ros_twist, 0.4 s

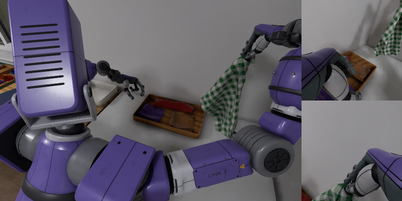R 553 -393 1257, 35 31 -88, 82 34 45, 0, tips 14 37 125, 24 48 125, 6 49 125, -10 43 56. L 520 39 986, -39 -59 -71, -82 57 -3, 40, tips 15 -19 124, 24 -74 125, 6 -75 125, -10 -40 66. Base. Camera -55 -314 1468, 71 34 -61, 41 -91 -3

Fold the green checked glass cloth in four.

right_twist: {linear: {x: -0.009, y: 0.020, z: 0.055}, angular: {x: 0.05, y: -0.03, z: 0.11}}
right_gripper: {position: 0.000}
right_thumb: {thumb_x: 0.000, thumb_y: 0.000, thumb_z: 0.000}
right_index: {index_x: 0.000, index_y: 0.000, index_z: 0.000}
right_middle: {middle_x: 0.000, middle_y: 0.000, middle_z: 0.000}
right_ring: {ring_x: 0.000, ring_y: 0.000, ring_z: 0.000}
left_twist: {linear: {x: 0.000, y: 0.000, z: 0.000}, angular: {x: 0.00, y: 0.00, z: 0.00}}
left_gripper: {position: 0.040}
left_thumb: {thumb_x: 0.000, thumb_y: 0.000, thumb_z: 0.000}
left_index: {index_x: 0.000, index_y: 0.000, index_z: 0.000}
left_middle: {middle_x: 0.000, middle_y: 0.000, middle_z: 0.000}
left_ring: {ring_x: 0.000, ring_y: 0.000, ring_z: 0.000}
cmd_vel: {linear: {x: 0.000, y: 0.000}, angular: {z: 0.000}}
